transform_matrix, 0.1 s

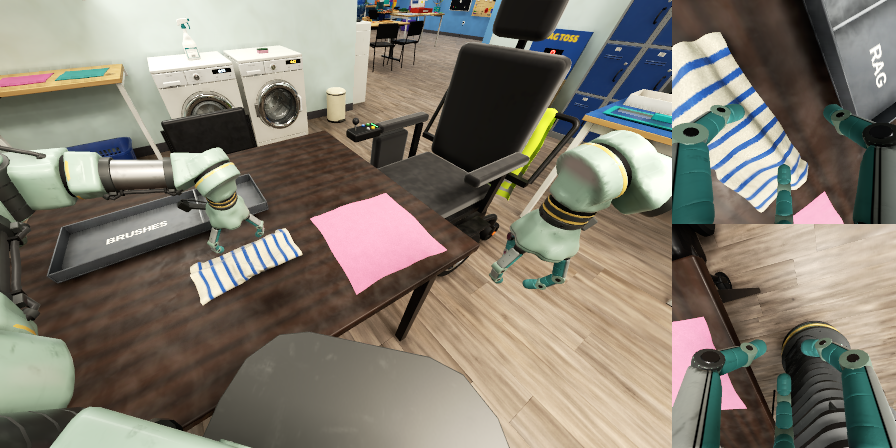R 449 -270 131, 0 0 -100, -100 1 0, 46, tips 0 -31 146, 27 15 147, -27 15 147. L 496 373 67, 23 22 -95, 68 66 31, 99, tips 0 58 147, 50 -29 147, -50 -29 147. Base. Camera 106 17 537, 70 14 -70, 20 -98 0
right matrix: -0.008 -1.000 -0.005 0.449 -1.000 0.008 0.001 -0.270 -0.001 0.005 -1.000 0.131; gripper: 0.046; thumb: 0.000 -0.031 0.146; index: 0.027 0.015 0.147; middle: -0.027 0.015 0.147
left matrix: -0.699 0.679 0.225 0.496 0.715 0.663 0.220 0.373 0.000 0.315 -0.949 0.067; gripper: 0.099; thumb: 0.000 0.058 0.147; index: 0.050 -0.029 0.147; middle: -0.050 -0.029 0.147
base: 0.000 0.000 0.000

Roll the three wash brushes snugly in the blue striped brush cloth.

right matrix: -0.008 -1.000 -0.004 0.449 -1.000 0.008 0.001 -0.271 -0.001 0.004 -1.000 0.131; middle: -0.026 0.015 0.147
left matrix: -0.705 0.680 0.202 0.505 0.709 0.676 0.201 0.382 0.000 0.285 -0.959 0.060; gripper: 0.100
